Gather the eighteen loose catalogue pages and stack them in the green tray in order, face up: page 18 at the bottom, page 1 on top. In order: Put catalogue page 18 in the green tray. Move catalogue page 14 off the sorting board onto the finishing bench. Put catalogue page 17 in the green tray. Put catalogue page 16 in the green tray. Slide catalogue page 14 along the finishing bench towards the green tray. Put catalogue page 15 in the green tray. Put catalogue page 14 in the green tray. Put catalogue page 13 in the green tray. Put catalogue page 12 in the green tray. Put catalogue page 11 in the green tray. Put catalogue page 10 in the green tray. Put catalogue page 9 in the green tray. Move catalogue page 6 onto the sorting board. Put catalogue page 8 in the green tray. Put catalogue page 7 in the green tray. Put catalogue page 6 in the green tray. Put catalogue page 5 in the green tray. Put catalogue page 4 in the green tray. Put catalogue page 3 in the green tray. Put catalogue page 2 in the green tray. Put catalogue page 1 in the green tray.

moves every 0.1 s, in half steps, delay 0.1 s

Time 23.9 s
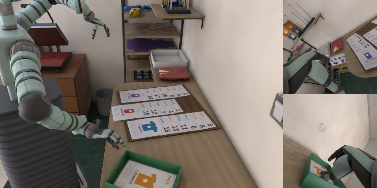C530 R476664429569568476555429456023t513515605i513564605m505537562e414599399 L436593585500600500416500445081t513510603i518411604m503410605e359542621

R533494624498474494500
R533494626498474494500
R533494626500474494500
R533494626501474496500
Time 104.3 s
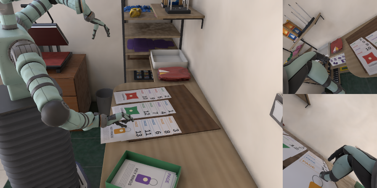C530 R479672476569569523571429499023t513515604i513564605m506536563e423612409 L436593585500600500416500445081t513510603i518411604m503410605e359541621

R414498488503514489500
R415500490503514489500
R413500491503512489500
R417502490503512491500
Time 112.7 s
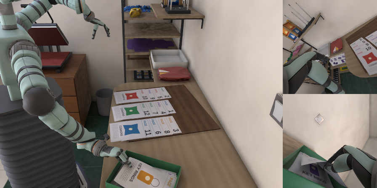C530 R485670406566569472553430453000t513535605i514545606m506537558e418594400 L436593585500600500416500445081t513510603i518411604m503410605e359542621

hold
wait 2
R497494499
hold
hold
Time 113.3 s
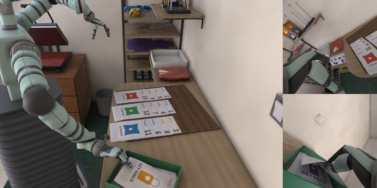C530 R485669405566569472553430453000t513535605i514545606m506537558e418593400 L436593585500600500416500445081t513510603i518411604m503410605e359542621

hold
Rt500503499i501496499
R496494501t500494500i500505501m500500502
R496492501t500484500i499515500m500500504
R491490503t500482499i499518499
R465484514
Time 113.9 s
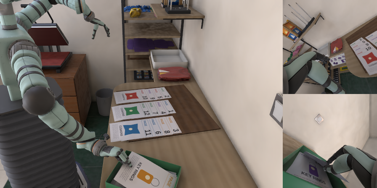C530 R485669405566569472553430453001t513529605i514550606m506536560e418593400 L436593585500600500416500445081t513510603i518411604m503410605e359542621

R441478530
R443476551
R458478569500498500500
R485484583500490500500t500499500
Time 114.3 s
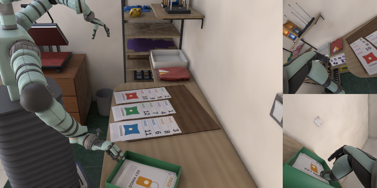C530 R475665412566570472554430453021t513516604i513563605m506536562e417590399 L436593585500600500416500445081t513510603i518411604m503410605e359542621

R512492593500484500500
R524494604500478500500
R527494613500474500500
R526494618502474499500
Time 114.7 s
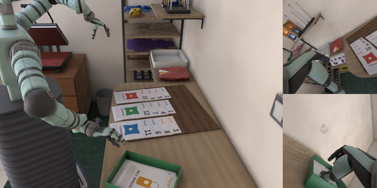C530 R476663432568570480559430459022t513515604i513564605m506536562e418597401 L436593585500600500416500445081t513510603i518411604m503410605e360542621

R525494620502474499500
R524494618500474500500e525552538
R526496618500474500500e531546542
R529496619502474499500
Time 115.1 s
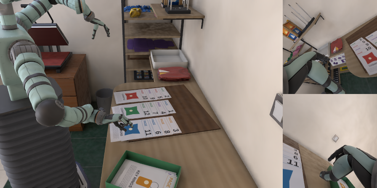C530 R483663459571570493565430470022t513515604i513564605m506536562e422610407 L436593585500600500416500445081t513510603i518411604m503410605e360542621

R527496620502472499500
R526496618500472500500
R526502618501474502500
R526514616501474502500
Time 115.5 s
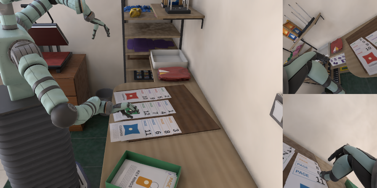C530 R489663485571570506570430484022t513515604i513564605m506536562e429620419 L436593585500600500416500445081t513510603i518411604m503410605e360542621

R525528612500474500500
R521532602500476500500
R519530590501480502500
R515524571503484501500
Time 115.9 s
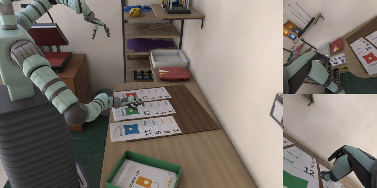C530 R495669510569570518572431497022t513515604i513564605m506536562e434629434 L436593585500600500416500445081t513510603i518411604m503410605e360542621

R510518549503488501500
R504516524
R498518507500498500500
R496512499
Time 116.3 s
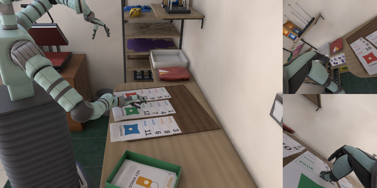C530 R498674522566571525573431502022t513515604i513564605m506536562e436632443 L436593585500600500416500445081t513510603i518411604m503410605e359542621

R493504498
R479500494
R461498492
R446496489e487504481
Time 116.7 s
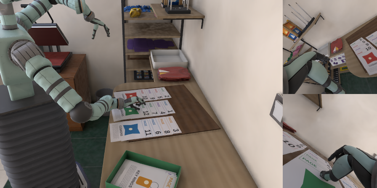C530 R496676521566571525572431502021t513517604i513564605m506536562e434633443 L436593585500600500416500445081t513510603i518411604m503410605e359542621

R437494487t500498500
R455482492
R473470494
R457478491501502496500
